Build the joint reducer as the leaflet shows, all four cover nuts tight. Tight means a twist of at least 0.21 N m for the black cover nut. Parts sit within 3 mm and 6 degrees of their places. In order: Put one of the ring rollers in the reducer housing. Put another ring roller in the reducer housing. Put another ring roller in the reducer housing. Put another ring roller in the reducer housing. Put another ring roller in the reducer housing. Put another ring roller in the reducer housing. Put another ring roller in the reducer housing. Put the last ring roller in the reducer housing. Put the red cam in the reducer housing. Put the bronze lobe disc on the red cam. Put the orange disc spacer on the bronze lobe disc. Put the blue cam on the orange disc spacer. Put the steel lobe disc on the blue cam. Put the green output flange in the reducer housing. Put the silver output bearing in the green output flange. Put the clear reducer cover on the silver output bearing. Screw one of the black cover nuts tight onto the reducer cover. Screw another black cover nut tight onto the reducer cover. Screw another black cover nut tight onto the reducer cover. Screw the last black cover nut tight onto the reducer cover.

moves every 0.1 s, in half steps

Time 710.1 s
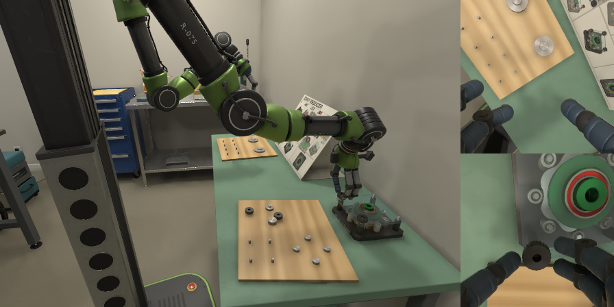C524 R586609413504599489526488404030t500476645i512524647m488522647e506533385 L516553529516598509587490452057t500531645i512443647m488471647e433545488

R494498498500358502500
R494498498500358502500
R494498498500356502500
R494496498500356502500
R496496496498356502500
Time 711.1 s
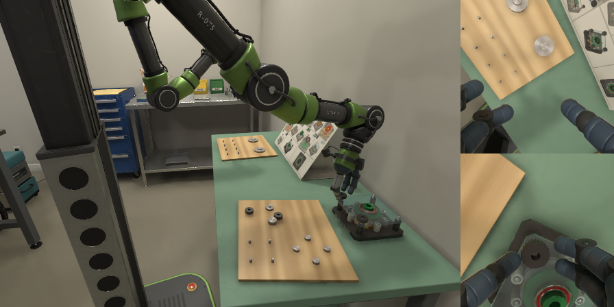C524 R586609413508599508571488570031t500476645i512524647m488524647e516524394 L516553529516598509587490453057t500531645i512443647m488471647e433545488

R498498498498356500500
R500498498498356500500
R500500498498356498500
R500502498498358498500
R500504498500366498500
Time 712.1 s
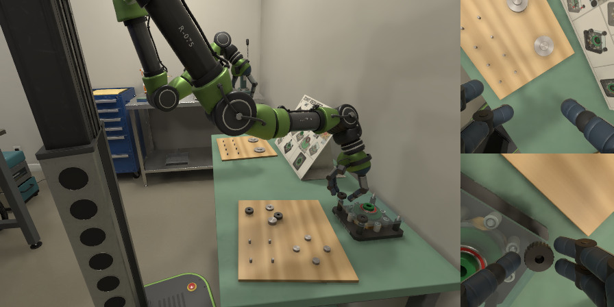C524 R587610413492599507428490569031t500476645i512524647m488524647e499536390 L515553529516598509587490453057t500531645i512443647m488471647e433545488

hold
hold
Rt500505500i500494500m500494500
hold
Rt500505500i500494500m500494500
Rt500505500i500494500m500494500
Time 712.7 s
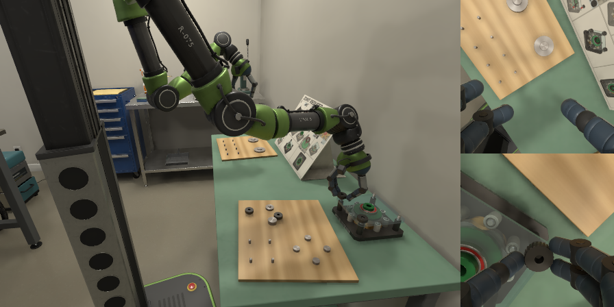C524 R586610413493599507428490569021t500480646i512519647m488518647e498536390 L516553529516598509587490453057t500531645i512443647m488471647e433545488

Rt500502499i500497499m500498499
Rt500506498i500494498m500495498
Rt500511495i500491496m500492496
Rt500512495i500491496m500491496
R498498498500522500500t500512496i500490497m500491497
R498498498500558500500i500490497
R496498498500596500500
R496498498500624500500
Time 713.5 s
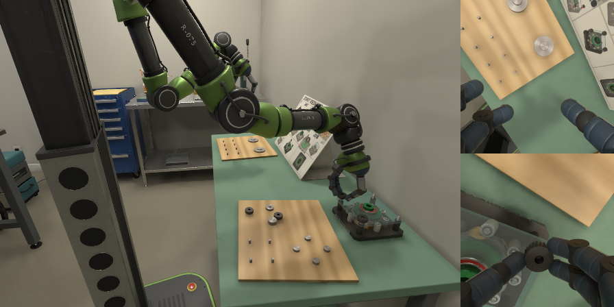C524 R586610413495599509449489585019t500481645i512518647m488517646e501534391 L515553529516598509587490452057t500531645i512443647m488471647e433545488

R496498498500640500500
R494498498500648500500
R494498500500650502500
R494498500500650502500
R496498502500650502500
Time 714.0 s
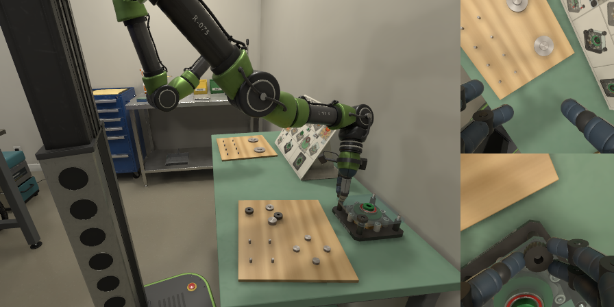C524 R586610413506599510548488587019t500481645i512517647m488517646e513526394 L515553529516598509587490452057t500531645i512443647m488471647e433545488

R496498502500650502500
R496498502500650502500
R498498502502650502500
R498498504502650502500
R500498504504650502500
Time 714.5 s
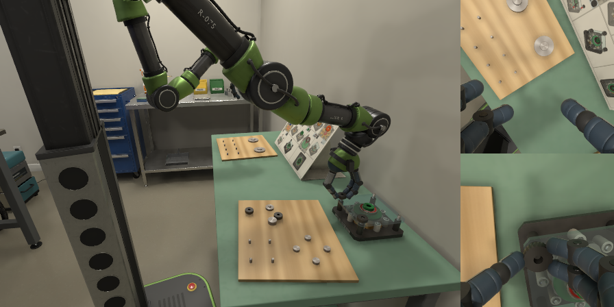C524 R586610413512599499599488498019t500481645i512517647m488516646e519522391 L515553529516598509587490453057t500531645i512443647m488471647e433545488

R500498504504650500500
R502498504504650500500
R502498502504650500500
R502498502504650500500
R504498502502652498500
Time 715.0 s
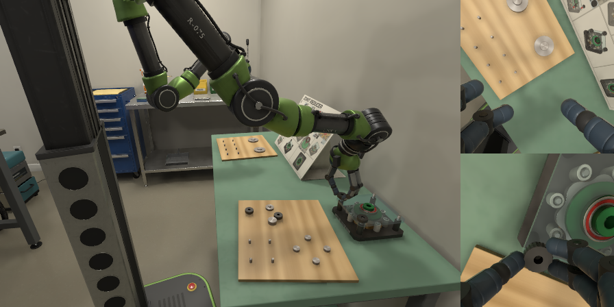C524 R586610413504599490545489411019t500481645i512517647m488517646e510530386 L515553529516598509587490453057t500531645i512443647m488471647e433545488

R504498500502652498500
R504498500502650498500
R502498498502650498500
R502498498502644496500
R502498498500636496500
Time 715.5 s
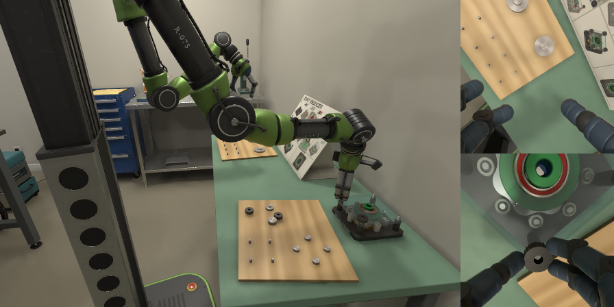C524 R586610414492599491442488419019t500481645i512517647m488517646e497538384 L515553529516598509587490453057t500531645i512443647m488471647e433545488

R502498498502606496500
R502498498502564496500
hold
hold
hold
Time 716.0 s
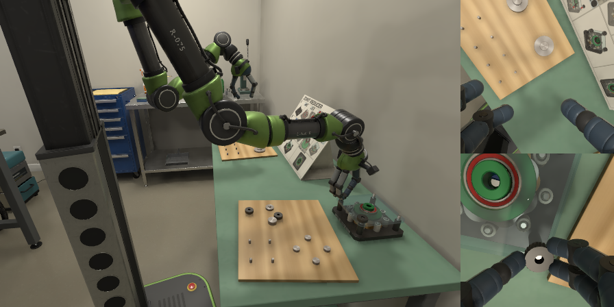C524 R587610413491600496411490455019t500481645i512517647m488517647e494539384 L515553529516598509587490452057t500531645i512443647m488471647e433545488

hold
R500496500498486500500t500509497i500493498m500493498
R498492500498466500500t500503499i500497499m500498499
R498492500498428500500t500499500i500501500m500501500
R496490498500394500500t500498500i500502500m500502500
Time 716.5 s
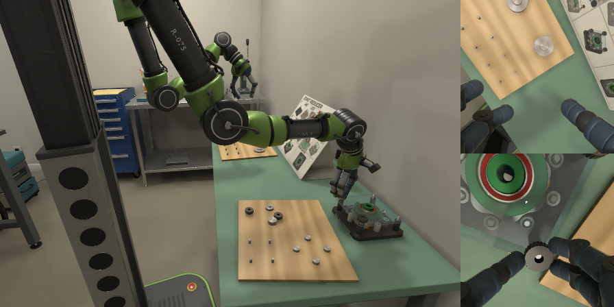C524 R587610413492599492425489435022t500480645i512519647m488519647e494539384 L516553529516598509587490452057t500531645i512443647m488471647e433545488

R496492500500370500500t500497500i500503500m500503500
R496494502502358500500t500496500i500504500m500504500
R496498502502356502500
R496496502502356502500
R494498502502356502500i500502500
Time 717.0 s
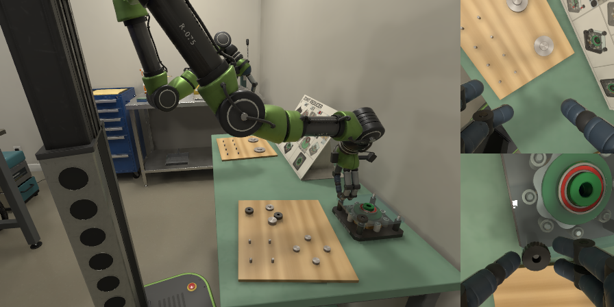C524 R586609413503599488516488402030t500475646i512523647m488523647e503534384 L516553529516598509587490453057t500531645i512443647m488471647e433545488

R494498500502356502500m500501500
R494498498502356502500
R494496498500358502500i500500499
R494496498500358502500
R494496498498358502500
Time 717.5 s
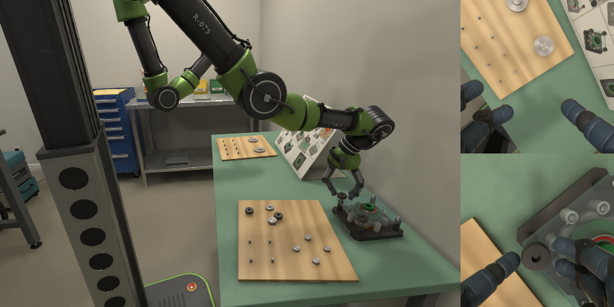C524 R586610413511599496593488464031t500475646i512523646m488524647e515526388 L516553529516598509587490453057t500531645i512443647m488471647e433545488

R496496496498356502500
R496496496498356502500
R498496496498356502500
R498498496498358502500
R500498498498358500500
